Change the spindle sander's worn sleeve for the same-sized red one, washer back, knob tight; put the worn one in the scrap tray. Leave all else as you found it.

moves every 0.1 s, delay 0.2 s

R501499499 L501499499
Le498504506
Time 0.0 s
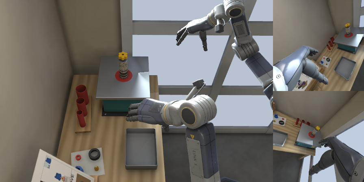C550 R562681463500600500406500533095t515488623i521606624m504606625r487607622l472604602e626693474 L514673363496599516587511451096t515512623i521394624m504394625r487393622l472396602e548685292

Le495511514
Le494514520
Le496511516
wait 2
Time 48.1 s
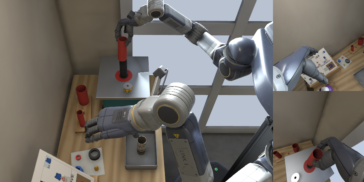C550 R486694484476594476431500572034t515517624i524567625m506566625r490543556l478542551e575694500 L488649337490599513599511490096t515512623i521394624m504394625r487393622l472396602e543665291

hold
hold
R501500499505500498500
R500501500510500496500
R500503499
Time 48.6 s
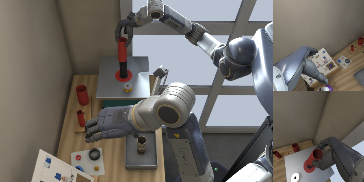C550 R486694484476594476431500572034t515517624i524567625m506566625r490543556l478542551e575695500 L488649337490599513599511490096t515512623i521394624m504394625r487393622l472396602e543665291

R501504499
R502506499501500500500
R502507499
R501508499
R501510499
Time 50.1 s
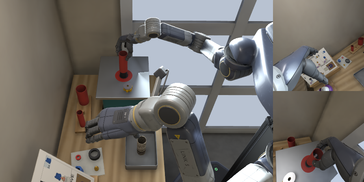C550 R486716484479597485431496572033t515517624i524566625m506566625r490543556l478542551e580706498 L488649337490599513599511490096t515512623i521394624m504394625r487393622l472396602e543665291

R501517500
R501514500
R501512500
R501511500e504503500
R501508500
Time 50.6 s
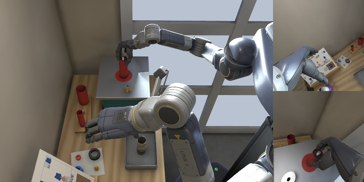C550 R486724484479597485431496572034t515517624i524566625m506566625r490543556l478542551e582712496 L488649337490599513599511490096t515512623i521394624m504394625r487393622l472396602e543665291

R501506500
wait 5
R501505500t500512498i499495499m500494498
R501504500t500501500i500499500m500499500
R501503500t500499500i500501500m500501500
R502500500t500498500i500503500m500503500
R502489499500498499500t500497500i500504500m500504500
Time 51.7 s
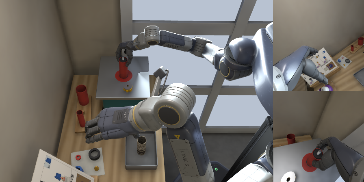C550 R486725484479597485431496572036t515515624i524567625m506566625r490543556l478542551e583712496 L488649337490599513599511490096t515512623i521394624m504394625r487393622l472396602e543665291

R501476499501496499500t500493500i500512500m500513500r500499502l500499501
R501463498502493499500t500490500i500516500m500516500r500498506l501497503
R502458494503490498500t500494500r500499504l500499504e489471508
R504470483504487498500t499500500i499506500r500499503l500499503e491477505
R506487471505484497500t500503500m500502500r500499505l500501504e492488501
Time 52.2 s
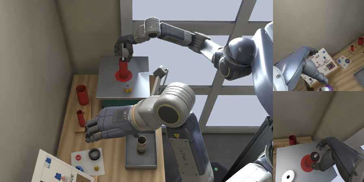C550 R486714484482597486425496566060t515506624i525582625m506581625r490541559l478540553e580707498 L488648337490599513599511490096t515512623i521394624m504394625r487393622l472396602e543665291

R507497465506483496500l501499504e491494499
R508501464505483496500r500500504l501499504e491497498
R507505465505483497500e493499498
R507511468505483497500
R506522473505484496500
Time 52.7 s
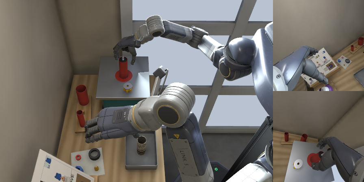C550 R490709468492599491408496540061t515508624i524585625m506585625r490540565l479539559e576700499 L488649337490599513599511490096t515512623i521394624m504394625r487393622l472396602e543665291

R505533479505485496500
R503537488503488497500
R502535495502491499500e510517497
R501528499502494500500
R501519500501497500500
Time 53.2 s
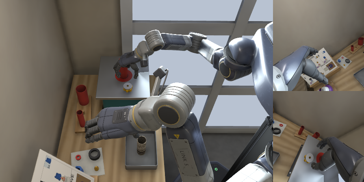C550 R492725457500600498401500514061t515508624i524585625m506585625r490540566l479539559e576706497 L488649337490599513599511490096t515512623i521394624m504394625r487393622l472396602e543665291

R501509500
R501502499500499500500
hold
hold
hold
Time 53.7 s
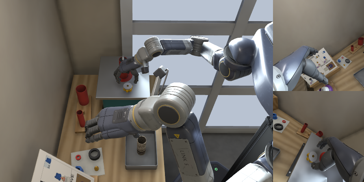C550 R492732457500600500400500509061t515508624i524585625m506585625r490540566l479539559e579710496 L488649337490599513599511490096t515512623i521394624m504394625r487393622l472396602e543665291

R501504500t500506500i500495500m500495500
R501509500
R501513500i500495500
R501515500t500504500i500495500m500496500
R501513500t500504500i500495500m500496500
R501510500t500504500i500495500m500496500
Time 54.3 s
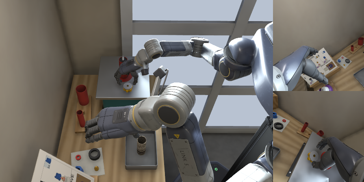C550 R492736457500600500400500509051t515514624i524580625m506580625r490540566l479539559e580712496 L488649337490599513599511490096t515512623i521394624m504394625r487393622l472396602e543665291

R501506500t500504500i500495500m500496500
Rt500504500i500495500m500496500
R501500499i500495500m500496500
R501500499t500504500i500494500m500496500
Rt500499500i500500499m500496501
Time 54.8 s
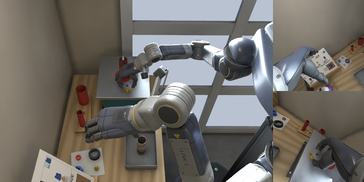C550 R492741457500600500400500509039t515519624i524573626m506574625r490540566l479539559e582715494 L488649337490599513599511490096t515512623i521394624m504394625r487393622l472396602e543665291

Rm500496500
Rt500502500i500497500m501500500
R501499500t500508499i500494500m500499499r500500499l500500499
R501497500t500509499r500500497l501500497
R501493500t500509499i499495499m500498499e497493502
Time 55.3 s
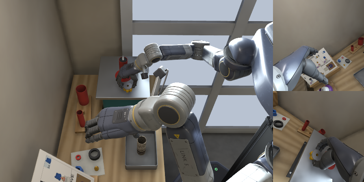C550 R492741457500600500400500509037t515518624i524571625m506570625r490540566l479539559e582715494 L488649337490599513599511490096t515512623i521394624m504394625r487393622l472396602e543665291

R501485499t501509499m500497499r500500497l501501497e495489504
R502477499t501510499i499494499m500496499r500500497l501500498
R501466499l500500498
R501457499r500500497l500500498
R501452500t502511498i499493499m500495499l500500498e484470506
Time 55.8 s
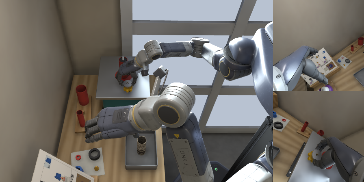C550 R492735457500600500400500509034t515520625i524570626m506571625r490540562l479540556e580712496 L488649337490599513599511490096t515512623i521394624m504394625r487393622l472396602e543665291

R500453504t502512497i499492498r500501497l500501498e487470506
R497461517t502513497l500501498e493476505
R494472530r500501498e499483504
R493485539r500501499l500501499e505491504
R492495541
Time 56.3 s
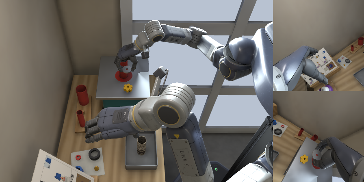C550 R491712461500600500400500509034t515520624i524569626m506570625r490541558l478540552e574698499 L488649337490599513599511490096t515512623i521394624m504394625r487393622l472396602e543665291

R493500535
R495500526t501512498r499501499l500501499
R498500517
R499499510
R500499505
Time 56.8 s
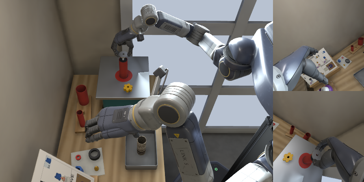C550 R487708480500600500400500509034t515520624i524569626m506570625r490542557l478542551e577696500 L488649338490599513599511490096t515512623i521394624m504394625r487393622l472396602e543665291

hold
hold
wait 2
R501502498
R501506497
R502509497
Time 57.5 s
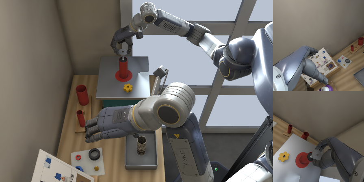C550 R486709483500600500400500509034t515520624i524569626m506570625r490542556l478542551e577696500 L488649337490599513599511490096t515512623i521394624m504394625r487393622l472396602e543665291

R502509498
R501508499e502502500
R501507499
R501507499
R502507499
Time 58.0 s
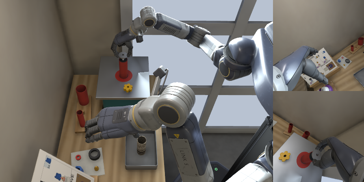C550 R486713482500600500400500509034t515520624i524569626m506570625r490542556l478542551e578699500 L488649337490599513599511490096t515512623i521394624m504394625r487393622l472396602e543665291

R501507499
R501507499
R501506499
R501505500
R502503500
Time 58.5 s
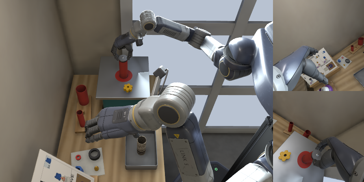C550 R486718482500600500400500509034t515520624i524569626m506570625r490542556l478542551e580702500 L488649337490599513599511490096t515512623i521394624m504394625r487393622l472396602e543665291

R502501499
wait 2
R501500499t501506499i499496499m500498499
R501499499t500501500i500500501m500499500
R501498499t500499500i500502500m500502500
R501495499t500497500i500503500m500503500
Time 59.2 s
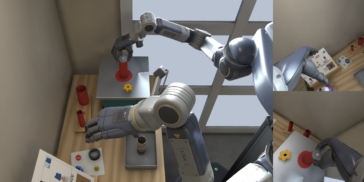C550 R486719482500600500400500509034t515520624i524569626m506570625r490542556l478542551e580703499 L488649337490599513599511490096t515512623i521394624m504394625r487393622l472396602e543665291

R501487499500498500500t500496500i500504499m500504500
R502478498500495500500t500493500i500510500m500508500r500499502l500499501
R504475489500491500500t500488500i500515500m500514500r501497503l501497503
R506478478500487500500t500492500r500499506l500499504e493487501
R508487466500485500500r500500504l501499506e495494500
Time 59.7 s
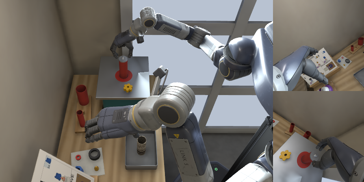C550 R486713482500600500400500504049t515513624i524578626m506577625r490541557l478541551e579700500 L488649337490599513599511490096t515512623i521394624m504394625r487393622l472396602e543665291

R511499459500484500500r500500503l501499505e494503497
R511511458500483500500r500500502e495512495
R510521462500483500500r500500502l500500502e498517494
R507533473500486500500r500500502e502523493
R504541486500490500500i499500500r500500502l500500501e507527492
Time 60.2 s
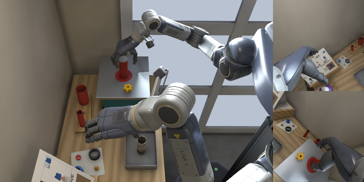C550 R491712463500600500403500474065t515507624i524587626m506587625r490540563l479539558e576699499 L488649337490599513599511490096t515512623i521394624m504394625r487393622l472396602e543665291

R502541495499493500500r500500502e510526493
R502535498499496500500
R502525500500498500500
R501516499500498500500
R501508499
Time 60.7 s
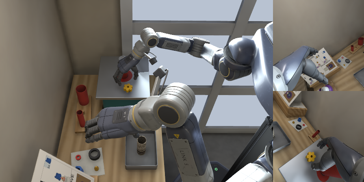C550 R492733457500600500409500460065t515507624i523587626m506587625r490540566l478539559e580712496 L488649337490599513599511490096t515512623i521394624m504394625r487393622l472396602e543665291

hold
R501499500
hold
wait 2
R502504499500501500500t500505500i500496500m500495500
R502509499500503500500
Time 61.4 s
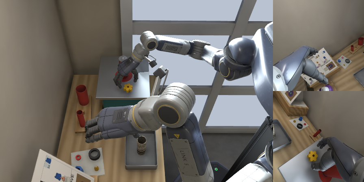C550 R492736457500600500409500458065t515507624i523587626m506587625r490540566l478539559e582715495 L488649337490599513599511490096t515512623i521394624m504394625r487393622l472396602e543665291

R502512499500503500500i500496500m500495500
R501513500501503501500t500504500i500496500m500495500
R501512500500503501500t500504500i500496500m500495500
R502509499500502500500t500504500i500496500m500495500
R501505499t500504500i500495500m500495500
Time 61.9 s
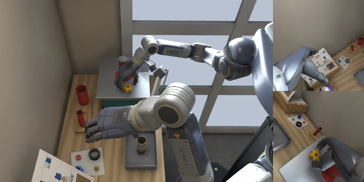C550 R492742457500600500407500463052t515513624i523582626m506580625r490540566l478539559e584718493 L488649337490599513599511490096t515512623i521394624m504394625r487393622l472396602e543665291

R501502499t500504500i500495500m500495500
Rt500504500i500494500m500495500
Rt500504500i500494500m500495500
Rt499500500i500499500m500499500
Rt500508499i500497499m500497499r500500499
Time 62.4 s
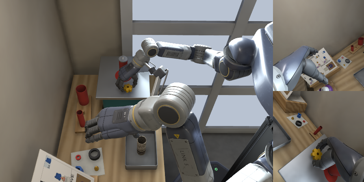C550 R493744457500600500407500464041t515517625i523574626m506573626r490540566l478539559e584720492 L488649337490599513599511490096t515512623i521394624m504394625r487393622l472396602e543665291

Rt501516497i500493498m500494498r500500497l501500497
R501498500t502522495i499490498m500491497
R501490500500499500500r500500497e497491504
R501480499500497500500t502521496i498488498m500489497r500500497l501501498
R501470499500494500500t502520496l501501498
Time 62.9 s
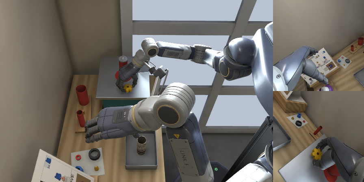C550 R493743457500600500407500464037t515520624i524573625m506572625r490540563l479539557e584720492 L488649337490599513599511490096t515512623i521394624m504394625r487393622l472396602e543665291

R501461499500493500500r500500497l500500498
R501454500500492500500m500490497l500500498
R501450500500491500500r500501497l500500498e483469509
R500448504500489500500e483466508
R498451510500488500500r500501498l500501498e482468504
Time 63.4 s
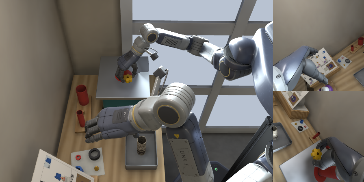C550 R493724457500600500412500452037t515519624i524573626m506571625r490540559l479540554e579710496 L488649337490599513599511490096t515512623i521394624m504394625r487393622l472396602e543665291

R495464525500486500500e487475502
R492479539500485500500e488480500
R491491544500486500500r499501499l500501499e491485499
R491498539500488500500
R494502530500492500500
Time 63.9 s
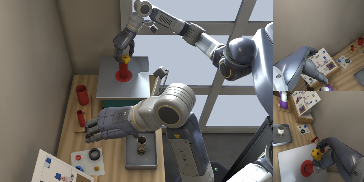C550 R489704470500600500427500432037t515519624i524573626m506571625r490541557l478541551e571695499 L488649337490599513599511490096t515512623i521394624m504394625r487393622l472396602e543665291

R497505519500495500500
R499507509501497501500
R500507503
hold
hold
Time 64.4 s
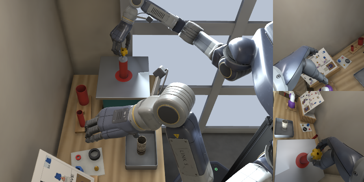C550 R486707482500600500436500423037t515519624i524573626m506571625r490542556l478542551e568691497 L488649337490599513599511490096t515512623i521394624m504394625r487393622l472396602e543665291

hold
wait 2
R501501499
R501503500
R502503500
R502503500
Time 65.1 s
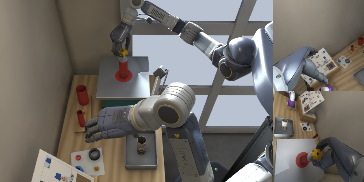C550 R486708483500600500435500424037t515519624i524573626m506571625r490542556l478542551e568692497 L488649337490599513599511490096t515512623i521394624m504394625r487393622l472396602e543665291

R501504499
R501504499
R501504499
R501504499
R502503499
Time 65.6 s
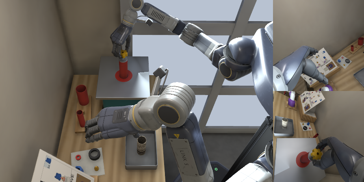C550 R486711483500600500435500424037t515519624i524573626m506571625r490542556l478542551e568694497 L488649337490599513599511490096t515512623i521394624m504394625r487393622l472396602e543665291

R502502499500502500500
R501501499500512500500
R501501499500525500500e517506506
R501501499500537500500
R502501500500546500500
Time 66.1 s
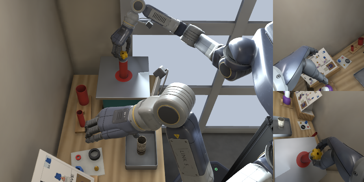C550 R486712483500600500426500433037t516519624i524573626m506570625r490542556l478542551e570696498 L488649337490599513599511490096t515512623i521394624m504394625r487393622l472396602e543665291

R502501500500550500500
R501501499500550500500
R501501499500550500500e496491501
R501501499500550500500
R501501499500550500500
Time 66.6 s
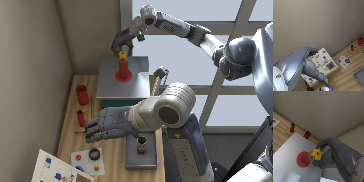C550 R486712483500600500401500513037t515519624i524573626m506571625r490542556l478542551e579698501 L488649337490599513599511490096t515512623i521394624m504394625r487393622l472396602e543665291

R501501499500549500500e470486491
R501501499500540500500
R501501499501529500500
R502501499501516500500
R502500499500506499500t504521495m500491497r500501500
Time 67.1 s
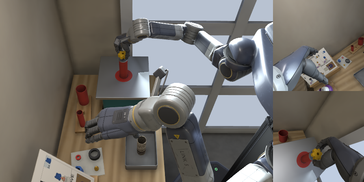C550 R487713483500600500442500582037t515519624i524573626m506570625r490542556l478542551e567691497 L488649337490599513599511490096t515512623i521394624m504394625r487393622l472396602e543665291

hold
hold
R501501499
hold
hold
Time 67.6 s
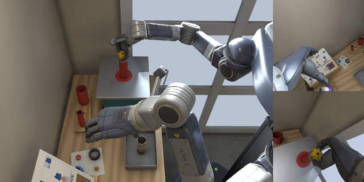C550 R487713483500600500450500587037t516519624i524573626m506570625r490543556l478542551e564690496 L488648337490599513599511490096t515512623i521394624m504394625r487393622l472396602e543665291

R501499499
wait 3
Rt501513498i499493499m500495499
Rt500502500i500499500m500499500
Rt500499500i500501500m500501500
Rt500498500i500502500m500502500
Rt500497500i500503500m500503500
Rt500494500i500506500m500508500r500499501l500499501
Rt500487499i499514499m500518499r500499504
Rt499489500l501498505
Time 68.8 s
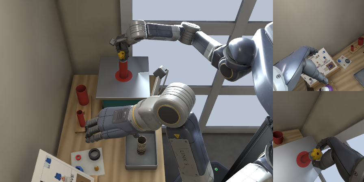C550 R487712482500600500450500587044t516516625i524576626m506574626r490543556l478542551e564690496 L488649337490599513599511490096t515512623i521394624m504394625r487393622l472396602e543665291

Ri500508500m500509500r500499507l501499504
Ri500502500m500501500l501498504
R497499501r500499505l500500504
R487498503r500500502
R483497506l500500502
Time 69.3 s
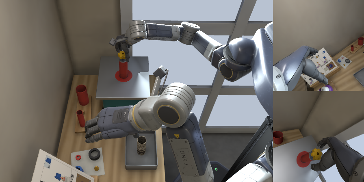C550 R487713483500600500450500587070t515504625i524589625m506590625r490541564l479539556e564690496 L488649337490599513599511490096t515512623i521394624m504394625r487393622l472396602e543665291

R490498510r500500501
R496499510500499501500l501500501
R496499507500497501500
R491499506500495500500t499503500
R487499511500493500500t499507500
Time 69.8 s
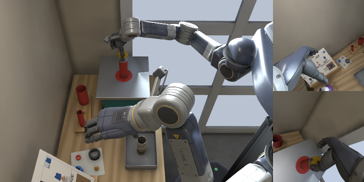C550 R480712486500600500449500586074t516500624i524589625m506589625r490540566l479539559e561689494 L488649337490599513599511490096t515512623i521394624m504394625r487393622l472396602e543665291

R488499516501491501500t499509500
R496500520501491501500t496511500e509497506
R507500520500491500500t493510500e515499509
R517500514500490500500t490507500
R522500503500489500500t489501500
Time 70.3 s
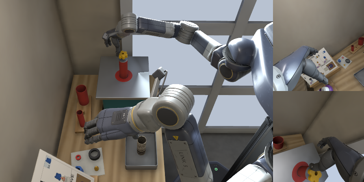C550 R475712492500600500437500578068t522506624i524589625m506589625r490540566l479539560e562688495 L488649337490599513599511490096t515512623i521394624m504394625r487393622l472396602e543665291

R521500491500489500500t491496500
R514500481500490500500t495493500
R504500475500490500500t499492500
R494500475500490500500t503491500
R485499479500491500500t506493500
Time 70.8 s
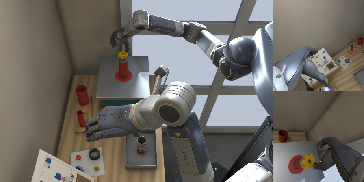C550 R483712491500600500424500565063t508511624i524589625m506589625r490540566l479539560e571692499 L489648338490599513599511489096t515512623i521394624m504394625r487393622l472396602e543665291

R479499486500491500500t510498501
R476498496500491501500t513503502e486495494
R477499507500491501500t511508501e493495497
R486500517500491501500t504511501
R497500521500491501500t499512501
